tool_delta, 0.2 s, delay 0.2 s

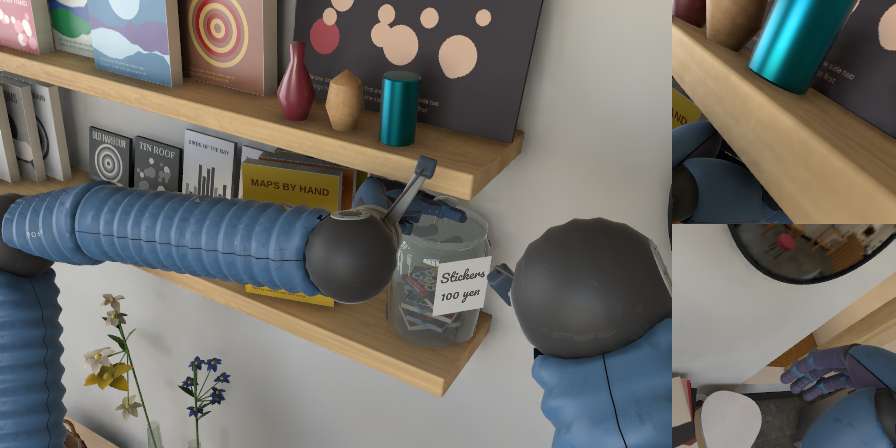R 245 425 361, 0 100 0, 97 0 22, 116, tips 15 -27 139, 23 111 142, 6 111 142, -11 111 137. L 143 375 750, 79 30 53, 55 4 -83, 16, tips 17 -18 145, 16 -59 142, 6 -38 67, -10 -36 57. Camera 551, 2 47 88, 100 -4 0

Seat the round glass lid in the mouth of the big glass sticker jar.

R500500500 L499501500500500500503t500502500i500498500m500501500r500500500
